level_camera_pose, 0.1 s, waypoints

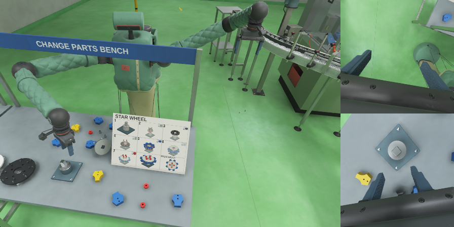R -507 825 640, -8 99 -11, -80 0 61, 59. L 442 456 1063, 0 100 0, -100 0 5, 110. Base. Camera 970, 2 66 75, 100 -3 0
R373706410492599489420500561059 L611614516500600500400500505110 B500500500

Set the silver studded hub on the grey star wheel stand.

R375706414490598481413500550080 B500501500
